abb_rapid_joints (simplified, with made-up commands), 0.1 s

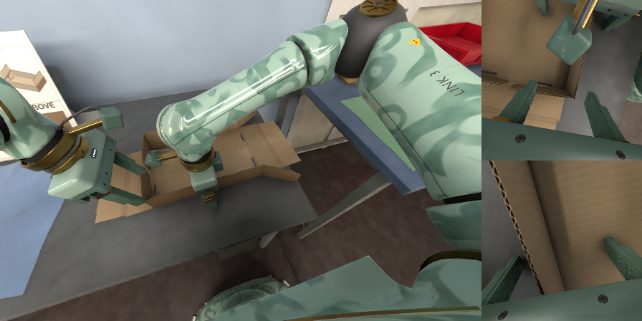R joints 121 11 -107 110 119 -85 30, 445 5 13, 2 1 -100, 100 4 2, 109. L joints 94 50 -65 129 130 -109 24, 445 140 95, 1 -30 -95, -100 -3 0, 65. Torso joints 139. Base. Head -17 54. Camera 233 -21 398, 56 -17 -81, -29 -96 0
T_ROB_R: MoveAbsJ [120.9,10.8,-107.4,110.5,118.9,-85.2,29.8], v10, fine, tool0;
T_ROB_R: g_MoveTo 109.4;
T_ROB_L: MoveAbsJ [94.5,50.3,-64.5,129.1,129.8,-108.6,24.0], v10, fine, tool0;
T_ROB_L: g_MoveTo 65.3;
Set_torso [139.2];
Set_base [0.0,0.0,0.0];
Set_head [-17.1,54.4];

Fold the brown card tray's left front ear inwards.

T_ROB_R: MoveAbsJ [122.3,11.6,-106.4,110.4,122.8,-86.3,28.5], v60, fine, tool0;
T_ROB_R: g_MoveTo 109.8;
T_ROB_L: MoveAbsJ [94.6,50.4,-64.5,129.3,129.9,-108.6,24.2], v20, fine, tool0;
